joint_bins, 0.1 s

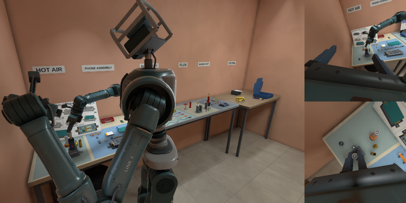R joints 60 51 -73 108 48 -74 -124, 520 -225 186, 45 0 -89, 1 -100 1, 14. L joints 27 35 11 127 -87 81 -43, 422 174 473, 44 -86 -25, -85 -31 -43, 110. Torso joints 509. Base. Camera 92 691 637, -11 -95 -29, -99 12 0

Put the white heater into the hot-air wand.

127 128 128 127 127 129 128 17 128 128 128 128 128 128 128 255 128 128 128 128
